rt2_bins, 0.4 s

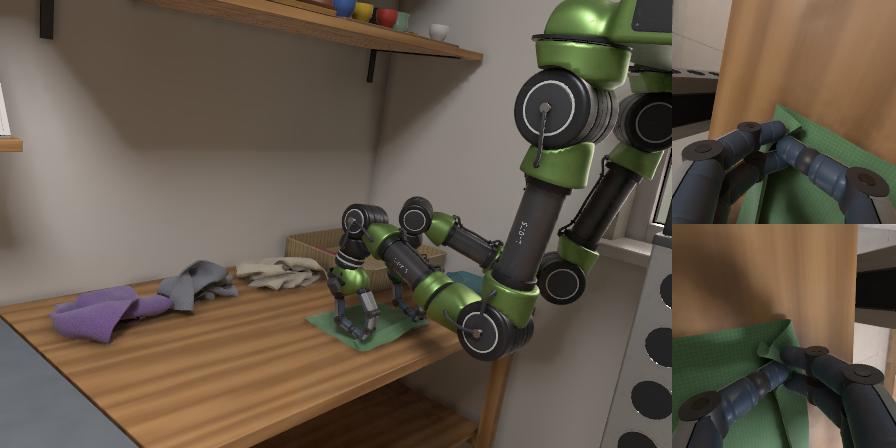R 408 11 24, -47 0 -88, -88 2 47, 0, tips 0 -5 142, 12 5 144, -12 6 145. L 409 209 25, -47 0 -88, 86 21 -46, 0, tips 0 3 141, 12 -7 145, -12 -1 142. Base. Camera -283 1156 533, 63 -74 -23, -74 -66 13

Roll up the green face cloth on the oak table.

0 128 128 128 128 131 128 255 128 128 128 128 127 128 128 128 128 129 128 128 128 130 128 255 128 128 128 128 128 128 128 128 128 128 128 128
